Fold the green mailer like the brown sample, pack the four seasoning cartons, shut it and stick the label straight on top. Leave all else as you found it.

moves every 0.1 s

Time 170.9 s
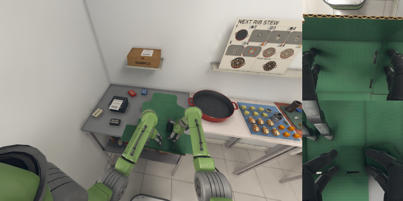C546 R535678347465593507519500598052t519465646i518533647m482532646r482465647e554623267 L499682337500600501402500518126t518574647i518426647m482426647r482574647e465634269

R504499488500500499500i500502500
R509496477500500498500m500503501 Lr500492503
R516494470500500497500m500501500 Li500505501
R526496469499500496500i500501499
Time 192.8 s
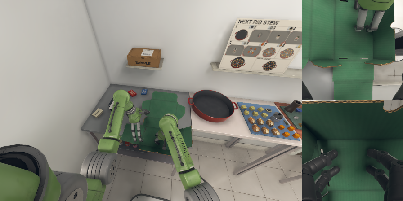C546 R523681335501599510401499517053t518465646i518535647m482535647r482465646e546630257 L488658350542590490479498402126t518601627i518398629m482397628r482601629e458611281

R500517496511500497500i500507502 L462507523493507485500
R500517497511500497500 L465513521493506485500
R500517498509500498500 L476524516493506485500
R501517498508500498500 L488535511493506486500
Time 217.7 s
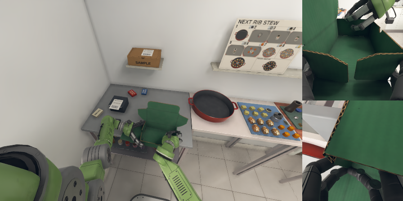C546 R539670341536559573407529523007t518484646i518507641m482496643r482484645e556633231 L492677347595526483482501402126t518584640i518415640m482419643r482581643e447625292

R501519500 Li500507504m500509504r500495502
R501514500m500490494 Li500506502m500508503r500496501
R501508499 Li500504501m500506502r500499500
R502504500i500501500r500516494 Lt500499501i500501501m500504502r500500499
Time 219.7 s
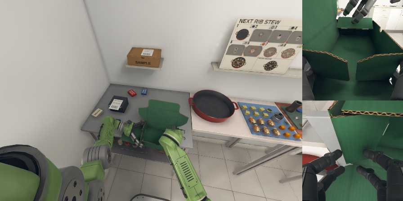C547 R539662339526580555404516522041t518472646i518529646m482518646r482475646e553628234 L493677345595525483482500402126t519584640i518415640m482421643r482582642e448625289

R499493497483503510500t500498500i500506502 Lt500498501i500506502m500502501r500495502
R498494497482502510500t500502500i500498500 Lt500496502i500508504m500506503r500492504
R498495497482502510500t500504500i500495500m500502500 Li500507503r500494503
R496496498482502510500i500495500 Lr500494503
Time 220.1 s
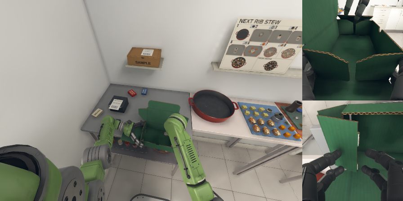C547 R537661337515594532403508522041t518473646i518530647m482525647r482475646e550622244 L493677345595526483482500402126t519582641i518418641m482422644r482581643e448625289

R494498498482502510500i500495500 Li500504502
R492500499481502510500t500502499i500496499m500496499r500504499 Li500502501m500503501r500495502
R491501499482501509500t500501500i500498500m500501500r500499500 Lt501500500i500501501m500502501r500496502
R492501499486500507500i500499500m500501500r500499500 Lm500501500r500497501
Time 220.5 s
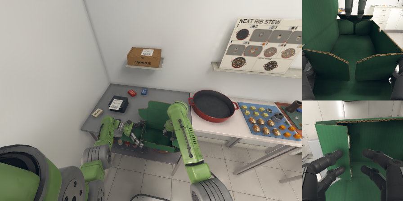C547 R534661337503600507403501522036t518475646i518526646m482524646r482476646e548614257 L493677345595526483482500402126t519582641i518418641m482422644r482581643e448625289

R495500499490500505500t500499501 Lt500501499i500500501m500500501r500498501
R498500498 Li500501500m500499500r500499500
Lt500501500i500501500
R500500498 Li500501500
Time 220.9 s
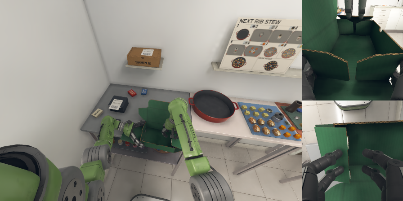C547 R532661336500600500403500523036t518474647i518526646m482526646r482474646e548611261 L493677345595526483482500402126t519584640i518416640m482420643r482581642e448625289

Li500502501m500502500r500498501
Lt500498501r500497502
Rm500501500r500499500 Li500503502
R502499498500500502500t500494499i500506500m500506500r500493500 Lt500492504i500513506m500510504r500487506
R505497496501500505500t500491499i500509500m500509500r500489500 Lt500484506i500527509m500524507r500473508
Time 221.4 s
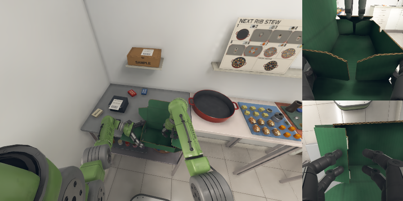C547 R533661336499600500403499523038t518473647i518527646m482527646r482473646e548611261 L493677345595526482482500402126t519583641i518416641m482422643r482581643e448625289

R509494494502500509500t500492500r500491500 Lt500475508i500541510m500539508r500458509
R513491492503499512500r500496500 Li500533508m500540508r500459508
R516492490503499514500e512505486 Li500530507m500540507r500460507
R518494489504499516500e512508485 Lm500539507r500463507
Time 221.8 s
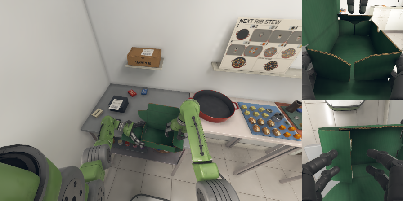C547 R537658334484599504404483521054t518465647i518535646m482534646r482465646e552612256 L493677345595525483482500402126t519575644i518426644m482425645r482576644e447625289

R521499489504500517500e512509485 Lm500537507r500462507e500501500
R525503488504500518500
R524507488504500518500 Lt500484504i500528506m500535507r500464507
R521510490504500518500 Lt500488504i500521506m500529507r500471507
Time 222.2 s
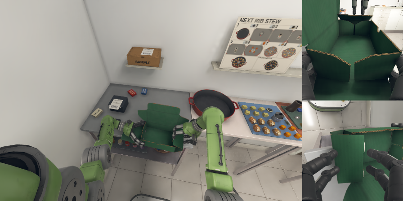C547 R545658330459591509411458520054t518465647i518535646m482535646r482465646e557615249 L493676345595525483482500402126t519576644i518426644m482424645r482576644e447625289

R515514493504500517500 Lt500493502i500513504m500521506r500479506
R508518495503500517500 Lt500498501i500506503m500514505r500485505
R502519498503500515500 Lt500500501i500502501m500510504r500489504
R498517500503500513500 Lt500502500i500499500m500507503r500492503
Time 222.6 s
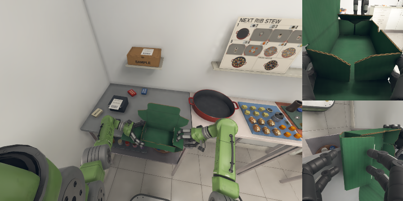C547 R548664328439578513424437517054t518465647i518535646m482535646r482465646e559619248 L493676345595526483482500402126t519578643i518424644m482423644r482577644e447625289

R494512500 Lt500502499i500498499m500505502r500494502
R490504501501500500500 Lt500495502i500507503m500518506r500483506
R487500501499500494500 Lt500486505i500522507m500531508r500469508
R487498502498500491500 Lt500480506i500532508m500541507r500459508
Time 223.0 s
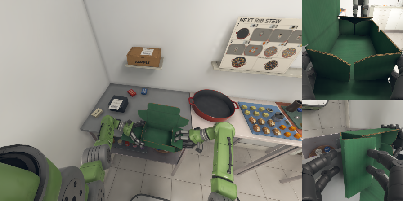C547 R545667329436576514426435516054t518465647i518535646m482535646r482465646e559621247 L493676345595526483482500402126t519577644i518424644m482424645r482577644e447625289

R488497502498500488500 Lm500542507r500459507
R488496502497500487500 Lr500459507
R488497502496500485500 Lm500538507r500461507
R487498502496500483500 Li500527506
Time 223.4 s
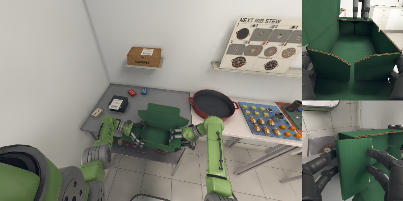C547 R540667330452587510415450519055t518464647i518535646m482535646r482464646e556619248 L493676345595525483482500402126t519576644i518426644m482425645r482576644e447624289

R488499502497500483500 Lt500484505i500526506m500536507r500462507
R489500501497500485500t500502499 Lt500488504i500520505m500530507r500468507
R491500501498500488500r500502500 Lt500493503i500511504m500522506r500476507
R493500500498500491500 Lt500497501i500505502m500516505r500483506
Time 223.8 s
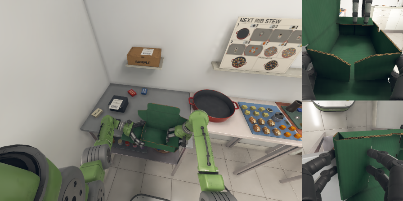C547 R537667331472596506406471520056t518463646i518535646m482535646r482463647e554618250 L492676345595525482482500402126t519576644i518425644m482424645r482576644e447624289

R496499500499500495500t500505500i500496500m500496500r500506500 Lt500500501i500501501m500512504r500487505
Rt500509499i500491499m500490498r500512498 Lt500502500i500499500m500509504r500489504
Rt500512498i500487498m500486497r500516497 Lt500499501i500501501m500514505r500485505
R499500499t500509499i500490498m500490498r500512498 Lt500491503i500513505m500525507r500475507
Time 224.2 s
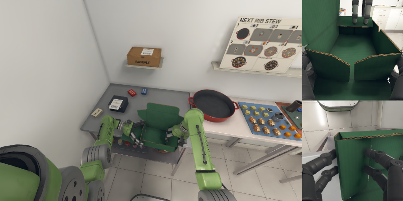C547 R536667331477597505405476521045t518467646i518528646m482527645r482467646e553617251 L492676345595526482482500402126t519580643i518421643m482422644r482577644e447624289

Rt500506499i500496499m500497500r500508499 Lt500481506i500528508m500540508r500462508
Rt500503500i500501501m500502501r500505500 Lt500481505i500531507m500543507r500459507
Rt500502500i500504501m500505502r500503500 Lt500483505i500529507m500543507r500458507
R499499500503500499500t500508499i500495499m500495499r500512498 Lt500492503i500513505m500521506r500479506
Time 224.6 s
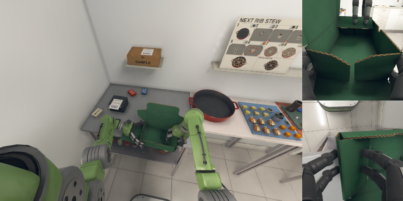C547 R536667331477597505405476521042t518467646i518525645m482525645r482467646e553617251 L492676345595525482482500402126t519576644i518425644m482424645r482576644e447624289

R499499501507500494500t500517495i500483494m500482494r500524493 Lt500501500i500499500m500499500r500500501
R499499503513500489500t500525492i500472488m500472488r500535487 Lt500501499i500498500m500498499r500501500
R499499505519499484500i500476490m500478490r500532488 Lt500502499i500499500m500499499r500502500
R499499505523499481500t500523493i500478492m500482493r500533487 Lt500502499i500500502m500500499r500501500
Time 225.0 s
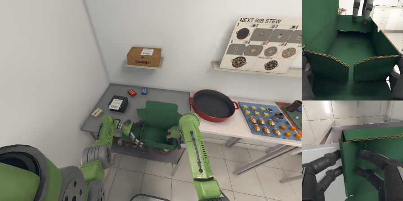C547 R537667333491597521402487518024t519475644i518515641m482510640r482475645e552621244 L492676346595525483483500402126t518578643i518419642m482419642r482578644e447624289

R501499506525499479500i500480493m500485495 Lt500503498i500501502m500501500r500503499
R501499507525499479500t500518494m500488496 Lt500508495i500497498m500494496r500509494
R500499509526499479500t500514496i500485494m500484492r500524488 Lt500507496i500500499m500493496r500508495
R501499509525499480500t500513497m500482490 Lt500504498i500502500m500493495r500505496
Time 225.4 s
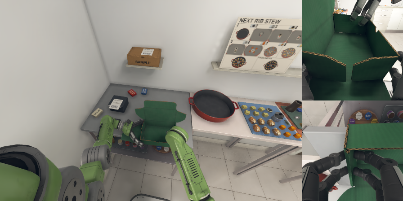C547 R538667336518585550402511517006t519486642i518508640m482507641r482487644e553628234 L492676346595525484484501401126t518585638i518410637m482412638r482585640e447625289

R502500507524499481500 Lt500500501i500504502m500496497
R501500505520499485500 Li500506503
R500500503514499490500i500485495m500482489r500524486 Li500508504
R500500502508499495500i500486496r500526484 Li500509505
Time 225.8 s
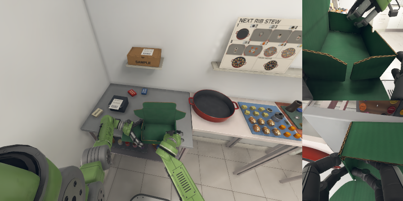C546 R539667339533566568406527520004t519486643i518507640m482504641r482485646e556631229 L492675346595526484483502401126t518585639i518410636m482409635r482586639e448625289

R501501501 Li500509506m500500501r500500501
Li500509506
R501501500 Li500510506m500501501
Ri500488497m500484489r500527483 Li500511506m500502501r500499500
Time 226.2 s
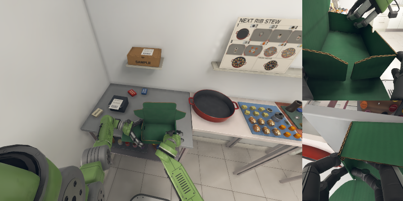C547 R539667339533565569406527520004t519486643i518507640m482504641r482485646e556632229 L492675347595526485484503401126t518585639i518412637m482409636r482586640e448625289

Li500511507m500502501
Li500511507
Li500511507m500501501
Li500512507m500501501
R500500500t500511496i500489497m500483488r500528482 Li500513507
R500500498502501500500
R499501496500502500500 Li500513506
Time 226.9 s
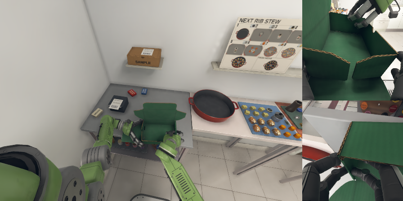C547 R539667339534566568406527521004t519486643i518506640m482504641r482485646e556631229 L492675347595526485484502401126t518585639i518414640m482411637r482585639e447625289

R499502494498503501500i500490498 Li500512506
R498502493497503501500
R498502493496504502500
R498502492495504502500 Li500507503
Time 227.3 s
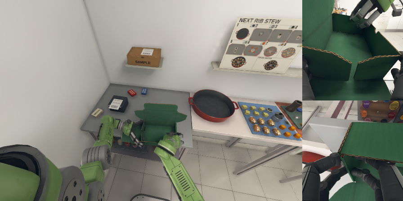C547 R539668336535571560406526524004t519486643i518506641m482504640r482485646e555631230 L492676346595526484483502401126t518585640i518418642m482411637r482585639e447625289

R498503492495504502500i500491497r500529481
R498503492496504501500 Li500505502
R499503493496503501500 Li500502501m500501500
R500504495497502501500 Li500500501m500502501
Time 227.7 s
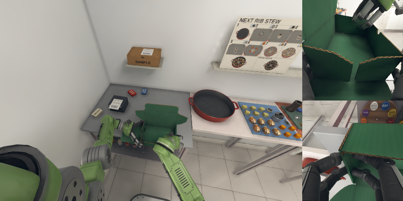C547 R539669333536576554407525526004t519486643i518506642m482504640r482486645e554630232 L492676346595526483482501402126t518586639i518421642m482412638r482585639e447625289

R500506497 Li500499500m500503502
R500509498499501500500 Li500499500
R500511498 Li500499499
R501512498 Li500498499
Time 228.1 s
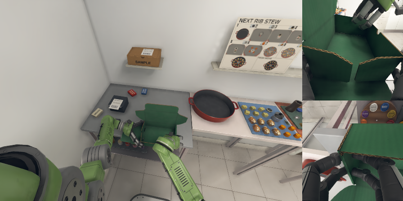C546 R538670333536577553407525527004t519486643i518505641m482504639r482485645e553630234 L492676346595526483482500402126t518586639i518418641m482413639r482585639e447625290

R501513497t500515493i500485491m500487494r500525486 Li500498499
R501511497 Lt500500501i500498499m500502501
R501509497 Li500498498
R501507498 Lt500499501i500498499m500502502
R501505498
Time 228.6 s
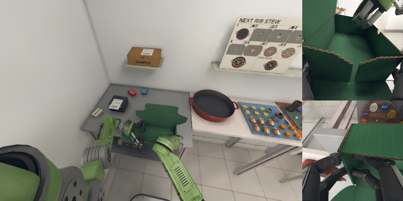C547 R538670333536577553407525527004t519486643i518506641m482504640r482485645e553630233 L493676346595526483482500402126t518587639i518415640m482414639r482585639e447625290

hold
R501505498 Lt500498501m500503501
hold
Lt500498501m500503501
hold
R501505498498500500500t500512495i500487494m500489495r500522489 Lt500498501
R501505499495500501500t500511496i500489495m500491496r500520490 Lm500501501
